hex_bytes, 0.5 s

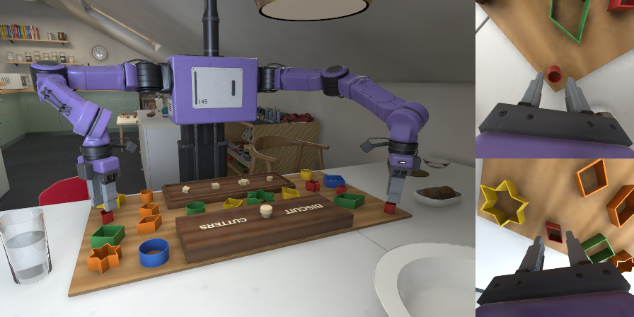R -339 305 649, 0 100 0, 87 0 -49, 41. L 435 304 712, -1 100 1, 41 0 91, 42. Base. Camera 366, 0 27 96, 100 -1 0

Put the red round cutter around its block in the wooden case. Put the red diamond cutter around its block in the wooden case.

8057F683E80980A8118F37FD7FE83C8058077F48E0800800800
